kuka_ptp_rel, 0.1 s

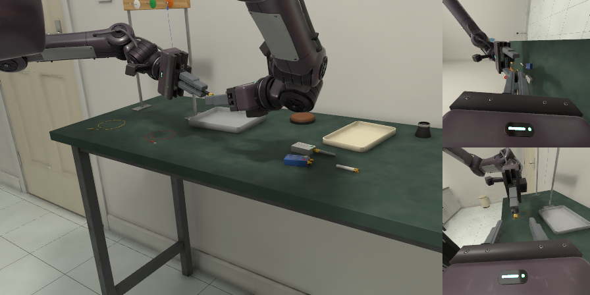R joints 25 81 -61 93 -16 63 41, 421 -267 144, 17 97 -19, 98 -18 -4, 56. L joints 44 14 -63 80 -48 14 -59, 430 -207 156, -16 -94 -30, 5 30 -95, 6. Torso joints 766. Camera -334 -766 370, 78 52 -35, 54 -84 -7

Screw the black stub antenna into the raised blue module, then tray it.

R: PTP_REL {A1 1.51, A2 0.33, A3 0.08, A4 -0.89, A5 -4.86, A6 -1.05, A7 3.81}
L: GRIP(0.0)
